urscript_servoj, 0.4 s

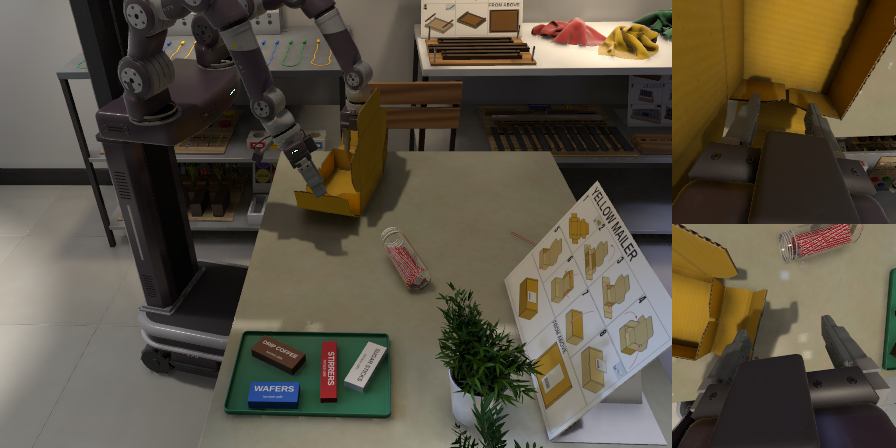R joints 8 19 38 103 -6 -10 -27, 501 -246 909, 50 -5 -86, 36 -90 26, 94. L joints -10 57 5 87 0 31 -81, 513 111 829, 0 0 -100, -100 3 0, 60. Torso joints 711. Base. Camera 890 -1396 1628, -24 79 -57, 96 27 -3
servoj([0.1355, 0.3266, 0.6609, 1.7911, -0.0981, -0.1702, -0.4772]) # right
rq_move(0) # right
servoj([-0.1720, 0.9897, 0.0895, 1.5165, -0.0070, 0.5438, -1.4211]) # left
rq_move(92) # left
set_torso([0.711])
set_base([0.000, 0.000, 0.0000])

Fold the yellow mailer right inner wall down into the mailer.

servoj([0.2050, 0.3834, 0.6905, 1.7517, -0.1167, -0.2770, -0.3550]) # right
servoj([-0.1723, 1.0079, 0.0899, 1.5027, -0.0046, 0.5485, -1.4242]) # left
set_base([0.000, 0.000, -0.0001])
